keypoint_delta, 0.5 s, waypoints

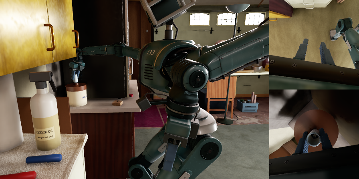R -455 252 1405, -29 94 17, 49 0 87, 29. L 77 273 394, -17 99 4, 23 0 97, 32. Base. Camera 462, 0 24 97, 100 1 0

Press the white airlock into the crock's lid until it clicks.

R500528500515501525486501474 L500500500 B500500500
